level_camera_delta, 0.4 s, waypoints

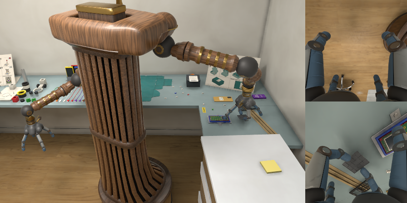R 602 1049 1469, 1 100 0, -9 0 100, 47, tips 0 -34 164, 132 0 168, 0 33 163, -133 0 168. L -909 1204 1449, 0 100 0, 75 0 66, 195, tips 0 110 179, 110 0 179, 0 -110 179, -110 0 179. Base. Camera 1866, -2 52 85, 100 4 0

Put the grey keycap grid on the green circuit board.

R379500515500514501485t500501499i501500499m500497498r500500500 L500500500500500500500
